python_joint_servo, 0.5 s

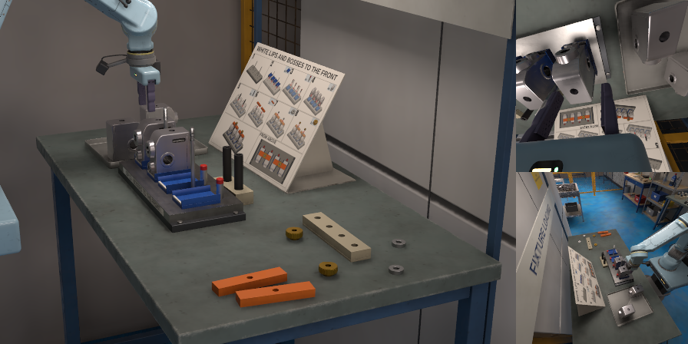R joints -26 23 -22 105 -7 62 -17, 523 75 179, 1 0 -100, 0 100 0, 58. Torso joints 520. Base. Camera -64 -1854 707, 40 86 -33, 91 -42 0
arm.servo_j([-0.452, 0.400, -0.378, 1.837, -0.121, 1.089, -0.295])
arm.gripper.move(0.058)
torso.move(0.520)
base.move(0.000, 0.000, 0.000)

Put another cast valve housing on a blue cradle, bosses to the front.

arm.servo_j([-0.614, 0.476, -0.318, 1.807, -0.088, 1.029, -0.090])
arm.gripper.move(0.065)
